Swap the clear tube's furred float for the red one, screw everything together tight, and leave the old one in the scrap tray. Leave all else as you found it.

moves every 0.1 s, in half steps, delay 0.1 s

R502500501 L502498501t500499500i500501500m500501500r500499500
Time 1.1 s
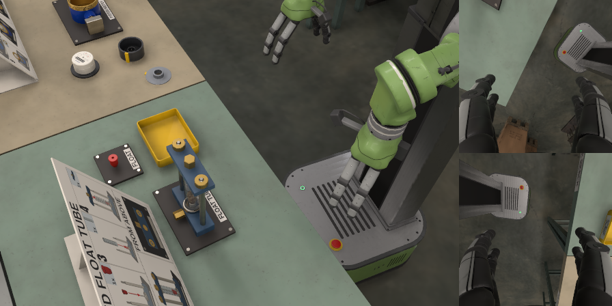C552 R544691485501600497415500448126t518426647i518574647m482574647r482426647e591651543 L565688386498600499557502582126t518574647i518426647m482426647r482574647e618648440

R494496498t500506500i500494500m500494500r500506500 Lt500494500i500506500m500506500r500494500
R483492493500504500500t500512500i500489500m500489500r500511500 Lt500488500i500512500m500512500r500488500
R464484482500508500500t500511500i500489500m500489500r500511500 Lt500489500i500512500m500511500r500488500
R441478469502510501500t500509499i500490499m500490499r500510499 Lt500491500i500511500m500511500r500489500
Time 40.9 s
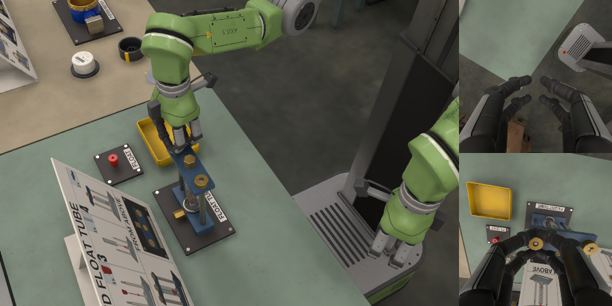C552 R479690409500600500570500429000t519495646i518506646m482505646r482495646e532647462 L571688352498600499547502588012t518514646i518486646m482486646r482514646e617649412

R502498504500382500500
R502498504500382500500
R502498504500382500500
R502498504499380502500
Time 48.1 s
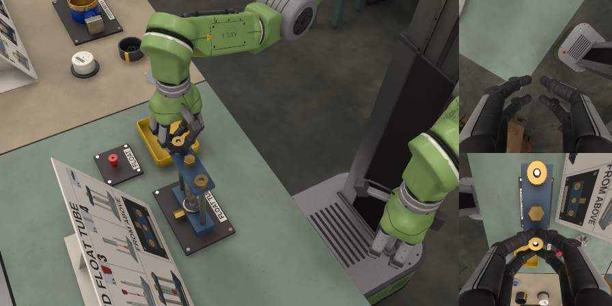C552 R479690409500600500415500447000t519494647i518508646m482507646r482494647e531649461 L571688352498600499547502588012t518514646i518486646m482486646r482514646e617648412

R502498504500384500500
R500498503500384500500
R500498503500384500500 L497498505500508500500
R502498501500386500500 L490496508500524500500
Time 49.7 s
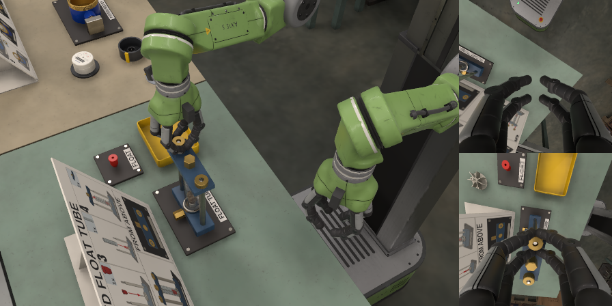C552 R479690409501600500571499571000t519494647i518507647m482507647r482494647e532641463 L547684363499600499580500440012t518514646i518486646m482486646r482514646e607644407

R503500502499384502500 L454490524500598500500e468490490
R503498502500384500500 L454488521499598502500
R500498503500386500500 L454488521499598502500e469488493
R500498503500386500500 L452488523497598500500e466486493
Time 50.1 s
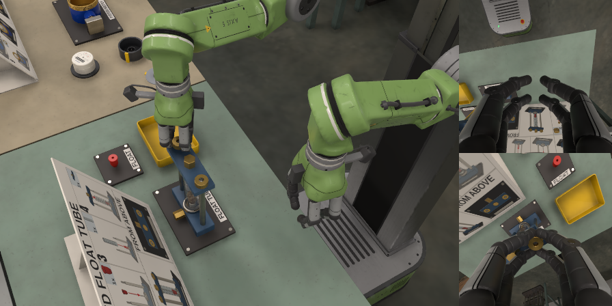C552 R479690409500600500507500600000t519494647i518507647m482507647r482494647e533638463 L538682367499600500531500405012t518514646i518486646m482486646r482514646e601642405

R502492504500410500500 L454490524497598500500e466486493
R503478502500452500500e498476499 L454490524499598502500e465486495
R505464503498488499500 L454490524500600500500e465484495
R510454507498504499500 L455490522500600500500
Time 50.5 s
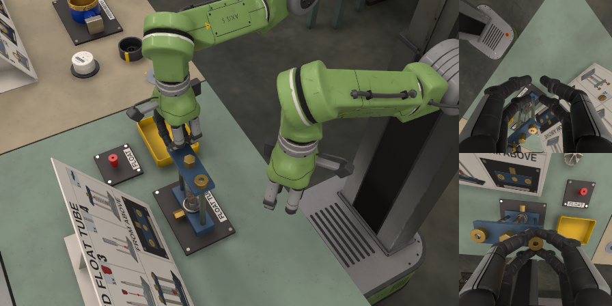C552 R479689409500600501441500581000t519494647i518507647m482507647r482494647e533635463 L528680371499600500463499407012t518514646i518486646m482486646r482514646e595639404

R521464515500514500500 L455490522500600500500
R536490525502524501500 L454488524499598502500
R554522535500534500500 L454488524499598502500
R567544544500544500500 L455488522499598502500
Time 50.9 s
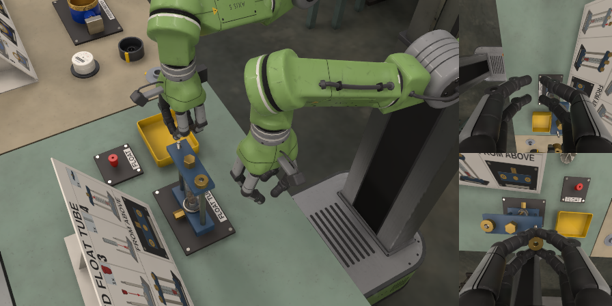C552 R483682411500600500447500585000t519494647i518507647m482507647r482494647e536634466 L517679376500600500408500461012t518514646i518486646m482486646r482514646e587633404

R573558549501552498500 L455488522500598503500
R572568548501558498500 L452490523502598501500
R566578541501564498500 L452490523500598500500
R554588538501572498500e527538524 L454490521499598502500e458480500
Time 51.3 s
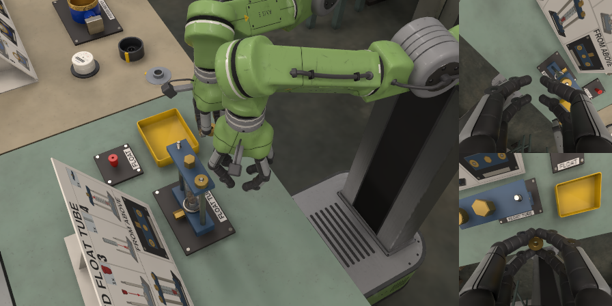C552 R495691419500600500474500596000t519494647i518507647m482507647r482494647e548646476 L509677380500600500402500521012t518514646i518486646m482486646r482514646e580627404

R540596530501572498500e520514521 L455490520500598503500e460492501
R528602522500564500500e516500516 L454492521500600503500e458494500
R521600515499546502500e511498512 L456500521500594503500e460498501
R511594508499526502500e509498509 L462516520500584500500e464500502
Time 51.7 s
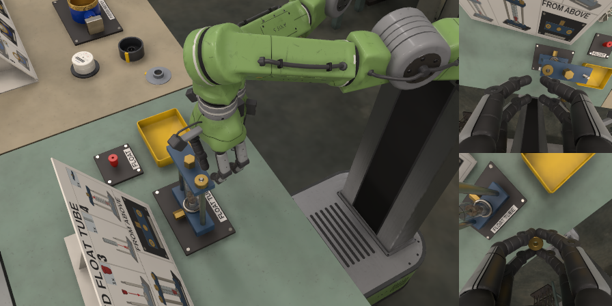C552 R505712426501600501526499596000t519494647i518507647m482507647r482494647e555651483 L497675384501600500446500584012t518514646i518486646m482486646r482514646e571624404

R507576505 L474526513500560500500
R502550501 L487530508500532503500
R500526500 L498524503500512503500
R502510501 L503512500
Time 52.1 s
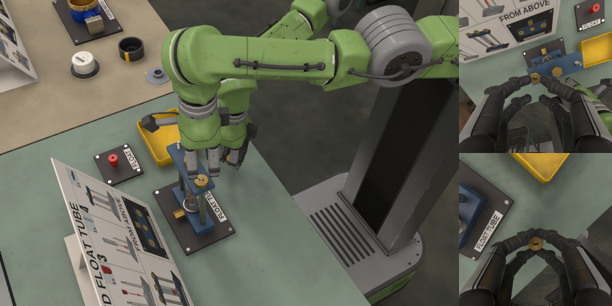C552 R506728427501600501537499593000t519494647i518507647m482507647r482494647e556652484 L491680387501600500487500599012t518514646i518486646m482486646r482514646e566624405

hold
L504498501
hold
hold
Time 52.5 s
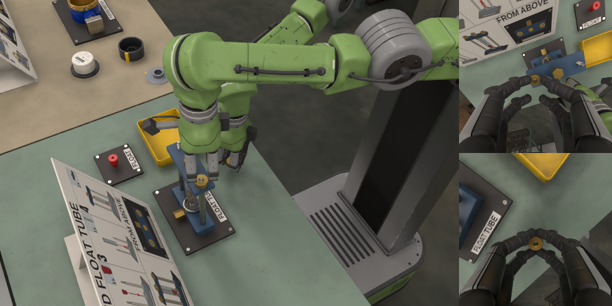C552 R506730427501600500537499593000t519494647i518507647m482507647r482494647e556653484 L491681387500600500489500599012t518514646i518486646m482486646r482514646e566626405

hold
R501498498 L503498500
R501498498
hold
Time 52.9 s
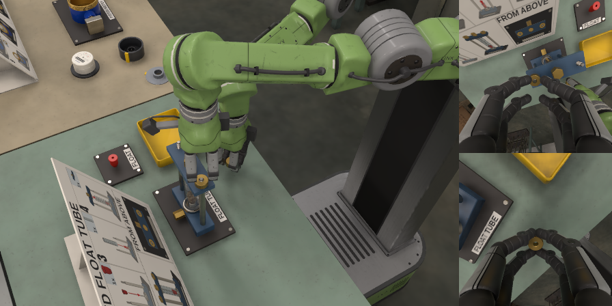C552 R506730427501600500537499593000t519494647i518507647m482507647r482494647e556653484 L491681387500600500488500599012t518514646i518486646m482486646r482514646e566626405

hold
R502500501 L502498501500520500500
R503508500 L502506501500540500500
R503520500 L502522501500546500500
R503528500 L503536500500538500500
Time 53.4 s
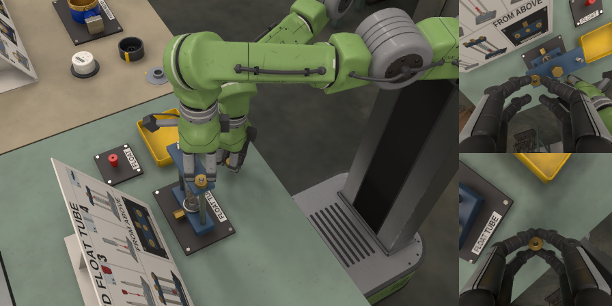C552 R506730427501600500537499593000t519494647i518507647m482507647r482494647e556653484 L491681387500600500497500600012t518514646i518486646m482486646r482514646e566625405

R502526501 L502536501500522500500
R502518501 L502530501
R502508501 L502516501
hold
